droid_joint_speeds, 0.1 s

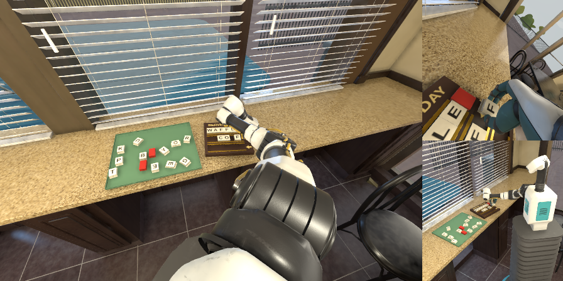R joints 5 57 64 26 -100 121, 232 -726 60, 0 0 -100, -80 -60 0, 29, tips 15 25 124, 24 68 125, 6 69 125, -10 43 56, -22 42 51. Torso joints 442. Base. Head -56 46. Camera 36 -73 676, 39 -57 -72, -83 -56 0

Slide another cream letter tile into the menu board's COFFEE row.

[0.07, -0.06, -0.09, -0.06, -0.01, 0.02, 0.86, 0.000, 0.000, 0.000, 0.000, 0.000, 0.000, 0.000, 0.000, 0.000, 0.000, 0.000, 0.000, 0.000, 0.000, 0.000, 0.000, 0.000, 0.000, 0.00, 0.00, 0.00]
